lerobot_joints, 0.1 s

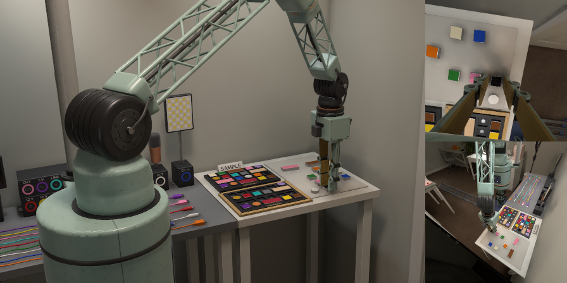R joints -24 59 89 0 32 25, 820 356 36, 0 0 -100, -1 -100 0, 40. Torso joints 226. Base. Camera -183 -1168 795, 34 88 -32, 93 -37 -4
{"j1.pos": -24.3, "j2.pos": 59.1, "j3.pos": 88.9, "j4.pos": 0.1, "j5.pos": 32.2, "j6.pos": 24.8, "grip.pos": 22, "t1.pos": 226.0, "forward.pos": 0.0, "left.pos": 0.0, "turn_left.pos": 0.0}

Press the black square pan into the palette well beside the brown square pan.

{"j1.pos": -24.3, "j2.pos": 59.1, "j3.pos": 88.9, "j4.pos": 0.1, "j5.pos": 32.2, "j6.pos": 24.7, "grip.pos": 10, "t1.pos": 226.0, "forward.pos": 0.0, "left.pos": -0.1, "turn_left.pos": 0.0}
